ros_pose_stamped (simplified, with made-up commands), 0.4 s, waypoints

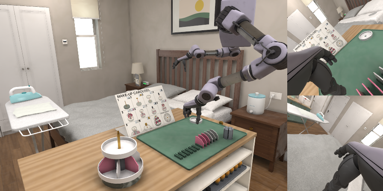R 439 -412 345, 19 1 -98, 98 -7 19, 96, tips 15 -12 123, 26 105 124, 5 106 125, -16 106 122, -40 102 103. L 196 316 165, 10 -6 -99, -76 63 -11, 74, tips 15 -2 124, 25 -91 126, 5 -91 125, -11 -40 66, -27 -37 59. Base. Camera 28 1397 603, 38 -89 -26, -92 -39 -4
right_pose: {position: {x: 0.4385, y: -0.4118, z: 0.3451}, orientation: {x: 0.728, y: 0.678, z: 0.075, w: 0.059}}
right_gripper: {position: 0.0960}
right_thumb: {thumb_x: 0.0150, thumb_y: -0.0121, thumb_z: 0.1231}
right_index: {index_x: 0.0259, index_y: 0.1054, index_z: 0.1244}
right_middle: {middle_x: 0.0050, middle_y: 0.1063, middle_z: 0.1253}
right_ring: {ring_x: -0.0161, ring_y: 0.1062, ring_z: 0.1217}
right_little: {little_x: -0.0397, little_y: 0.1020, little_z: 0.1032}
left_pose: {position: {x: 0.1961, y: 0.3165, z: 0.1652}, orientation: {x: -0.425, y: 0.903, z: -0.048, w: 0.033}}
left_gripper: {position: 0.0737}
left_thumb: {thumb_x: 0.0150, thumb_y: -0.0025, thumb_z: 0.1244}
left_index: {index_x: 0.0245, index_y: -0.0912, index_z: 0.1256}
left_middle: {middle_x: 0.0050, middle_y: -0.0912, middle_z: 0.1253}
left_ring: {ring_x: -0.0113, ring_y: -0.0404, ring_z: 0.0660}
left_little: {little_x: -0.0270, little_y: -0.0373, little_z: 0.0594}
base: {forward: 0.0000, left: 0.0000, turn_left: 0.000}

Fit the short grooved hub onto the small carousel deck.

right_pose: {position: {x: 0.4385, y: -0.4120, z: 0.3452}, orientation: {x: 0.728, y: 0.679, z: 0.074, w: 0.059}}
right_thumb: {thumb_x: 0.0150, thumb_y: -0.0120, thumb_z: 0.1231}
left_pose: {position: {x: 0.1102, y: 0.2445, z: 0.1499}, orientation: {x: -0.123, y: 0.992, z: -0.026, w: 0.004}}
left_gripper: {position: 0.0743}
left_thumb: {thumb_x: 0.0151, thumb_y: -0.0025, thumb_z: 0.1244}
left_index: {index_x: 0.0246, index_y: -0.0914, index_z: 0.1256}
left_middle: {middle_x: 0.0050, middle_y: -0.0911, middle_z: 0.1253}
left_ring: {ring_x: -0.0114, ring_y: -0.0404, ring_z: 0.0655}
left_little: {little_x: -0.0273, little_y: -0.0375, little_z: 0.0591}
base: {forward: 0.0001, left: 0.0001, turn_left: 0.000}
